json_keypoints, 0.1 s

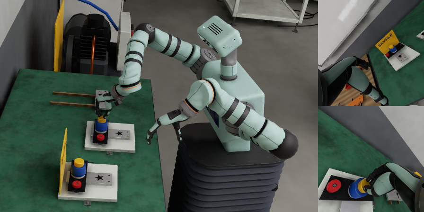R 557 -37 108, 1 0 -100, 77 -64 1, 10, tips 13 29 104, 18 51 105, 3 51 105. L 435 399 292, 0 0 -100, -100 0 0, 81, tips 13 10 103, 18 -89 104, 3 -90 105. Base. Camera 844 1564 1121, -26 -82 -50, -96 23 13
{"right": {"points": [555.7, -36.4, 227.6, 545.8, -26.9, 107.5, 568.8, -46.2, 107.8], "thumb": [12.6, 28.7, 103.5], "index": [17.7, 51.3, 105.0], "middle": [3.3, 51.4, 104.7]}, "left": {"points": [434.5, 399.6, 412.2, 384.6, 399.2, 292.0, 485.2, 399.4, 292.4], "thumb": [12.7, 10.3, 103.3], "index": [17.8, -89.1, 104.3], "middle": [3.4, -89.5, 105.2]}, "base": [0.0, 0.0, 0.000]}

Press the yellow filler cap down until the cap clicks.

{"right": {"points": [556.7, -36.9, 214.5, 543.6, -26.2, 94.4, 570.3, -48.5, 94.5], "thumb": [12.6, 24.7, 105.5], "index": [17.8, 52.5, 105.2], "middle": [3.3, 51.7, 105.3]}, "left": {"points": [436.1, 400.0, 411.6, 386.1, 399.6, 291.5, 486.7, 399.8, 291.7]}, "base": [-0.1, 0.0, 0.000]}
